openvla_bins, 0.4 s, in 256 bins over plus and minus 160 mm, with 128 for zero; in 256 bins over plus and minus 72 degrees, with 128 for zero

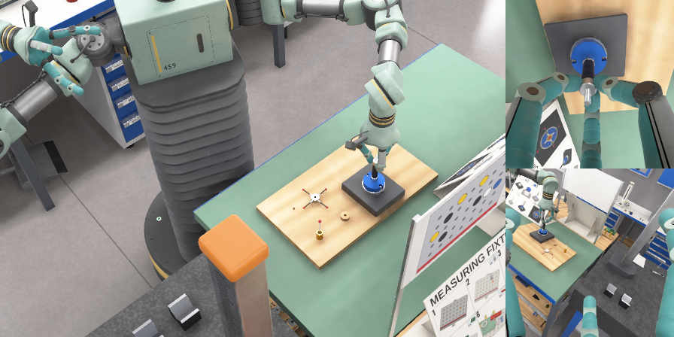R -391 -247 1399, 92 30 -24, -38 82 -43, 142, tips 0 -82 147, 71 41 147, -71 41 147. L 312 -20 1584, 7 64 77, -89 -31 34, 11, tips 0 13 146, 12 -10 146, -11 -3 146. Base. Camera 1370, -7 -64 -77

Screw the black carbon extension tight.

128 128 128 128 128 128 255 128 128 128 128 128 128 128 128 128 128 128 128 129 133 135 0 128 128 128 128 129 128 129 126 128 128 128 128
